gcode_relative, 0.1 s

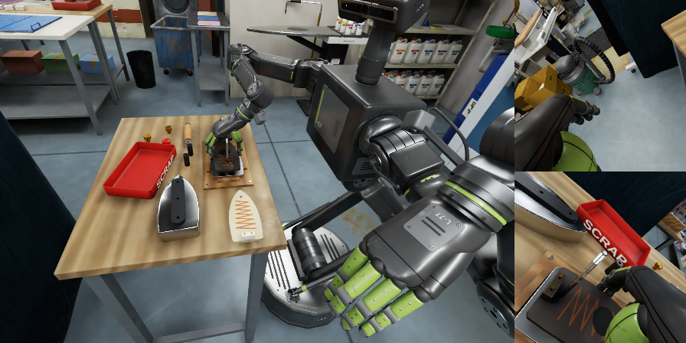R 396 -79 901, 2 3 -100, 100 -2 2, 78, tips 14 1 125, 24 94 125, 6 93 125, -10 42 56, -22 42 51. L 270 479 1099, 1 0 -100, -97 -26 -1, 96, tips 15 12 123, 21 -106 124, 4 -106 125, -13 -107 122, -28 -104 102. Base. Camera 462 597 1406, -20 -73 -65, -98 20 6

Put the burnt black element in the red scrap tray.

T1 G91 G1 X0.0 Y0.0 Z0.0 A0.0 B0.0 C0.0 S63.1
